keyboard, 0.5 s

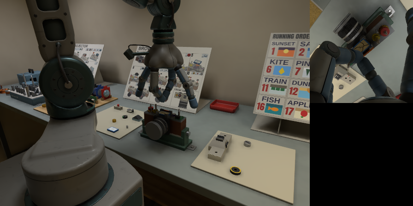R 23 197 571, 0 100 0, 57 0 82, 0, tips 0 -9 151, 98 0 156, 0 3 148, -97 0 156. Base. Camera 350, -1 35 94, 100 3 0

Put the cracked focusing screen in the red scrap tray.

> f29 z19 thumb 0 -20 12 index 3 0 -2 middle 0 27 18 ring -4 0 -2
